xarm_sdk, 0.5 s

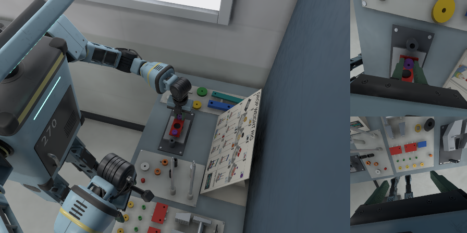R 387 -192 312, 0 0 -100, 0 -100 0, 110. L 447 329 59, 0 0 -100, 100 -9 0, 24. Base. Camera 593 -460 1182, -12 57 -81, 98 22 1
right.set_servo_cartesian([387.2, -191.6, 311.9, -180.0, 0.0, -0.1])
right.set_gripper_position(850)
left.set_servo_cartesian([446.5, 329.2, 58.9, -180.0, 0.0, 84.7])
left.set_gripper_position(188)
base.move(0.0, 0.0, 0.0)

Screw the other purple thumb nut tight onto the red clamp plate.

right.set_servo_cartesian([387.3, -191.5, 311.9, -180.0, 0.0, -0.1])
left.set_servo_cartesian([446.6, 329.2, 59.0, -179.9, -0.1, 21.2])
left.set_gripper_position(99)
base.move(0.0, -0.1, 0.0)
